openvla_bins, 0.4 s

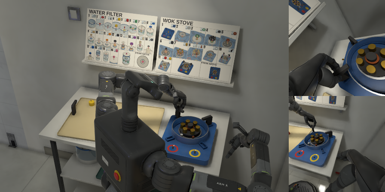R 407 254 1615, -50 67 56, 36 -42 83, 96, tips 15 -12 123, 21 106 124, 4 106 125, -13 107 122, -28 104 102. L 203 72 1989, 0 83 56, -90 25 -37, 9, tips 15 -35 124, 23 -59 125, 6 -59 125, -10 -42 56, -22 -41 51. Base. Camera 1309, 0 -83 -56

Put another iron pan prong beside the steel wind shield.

128 128 128 128 128 128 255 128 128 128 128 128 128 128 128 128 128 128 128 128 128 128 128 129 129 128 128 128 0 126 128 128 128 128 128 128 128 128 128 128 128 128 128 128 128 128 128
